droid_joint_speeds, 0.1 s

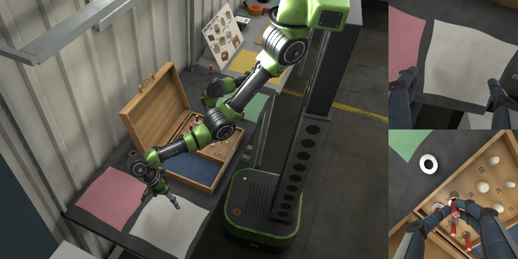R joints -51 3 95 -41 -100 -90, 384 39 113, 0 -1 -100, -70 71 -1, 5, tips 0 -12 144, 12 11 146, -12 11 146. L joints 41 33 51 -27 -113 -45, 442 594 105, 0 0 -100, -100 0 0, 126, tips 0 75 145, 12 -74 147, -12 -74 147. Torso joints 812. Base. Camera 84 1294 1357, 20 -66 -73, -96 -29 0

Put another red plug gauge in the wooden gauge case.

[-0.01, 0.02, -0.12, 0.01, 0.07, 0.08, 1.00, 0.000, 0.000, 0.000, 0.000, 0.000, 0.000, 0.000, 0.000, 0.000, 0.00, 0.01, -0.02, 0.00, 0.01, 0.00, 0.00, 0.000, 0.000, 0.000, 0.000, 0.000, 0.000, 0.000, 0.000, 0.000, 0.000, 0.000, 0.000, 0.00]
